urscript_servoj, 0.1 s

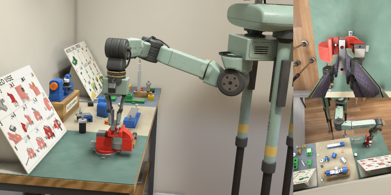R joints 32 104 -82 99 -75 95 -7, 705 163 930, 0 1 -100, 96 -26 0, 11. Torso joints 620. Base. Camera 836 1540 1355, -17 -96 -24, -99 16 4
servoj([0.5663, 1.8209, -1.4326, 1.7220, -1.3035, 1.6581, -0.1173])
rq_move(231)
set_torso([0.620])
set_base([0.000, 0.000, 0.0000])

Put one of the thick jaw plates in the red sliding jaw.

servoj([0.5596, 1.8228, -1.4362, 1.7148, -1.2980, 1.6676, -0.1181])
rq_move(255)
set_base([0.000, 0.000, 0.0003])
